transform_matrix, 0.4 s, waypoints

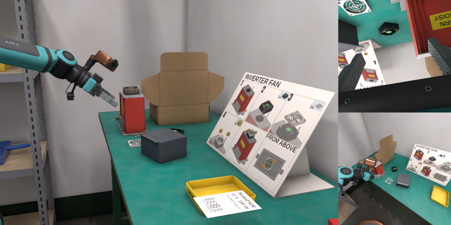R 566 -53 156, 66 -40 -63, 52 86 0, 99. Camera -136 -1016 411, 70 67 -25, 69 -72 0
matrix: -0.542 0.518 0.661 0.566 0.325 0.855 -0.403 -0.053 -0.775 -0.004 -0.632 0.156; gripper: 0.099

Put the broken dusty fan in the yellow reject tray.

matrix: -0.549 0.498 0.672 0.638 0.320 0.867 -0.381 0.011 -0.772 0.005 -0.635 0.214
